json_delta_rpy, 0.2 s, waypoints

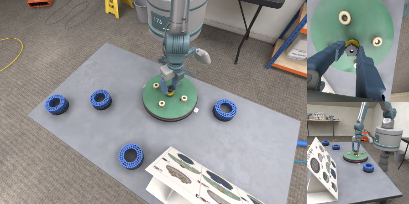R 466 248 84, 0 0 -100, -90 45 0, 35. Base. Camera 871 437 694, -41 -31 -86, -54 84 -5

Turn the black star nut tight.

{"arm": {"position": {"x": 5.0, "y": 6.5, "z": 0.5}, "rotation": {"roll": 0.3, "pitch": -0.5, "yaw": -28.5}, "grip": 0.00}}
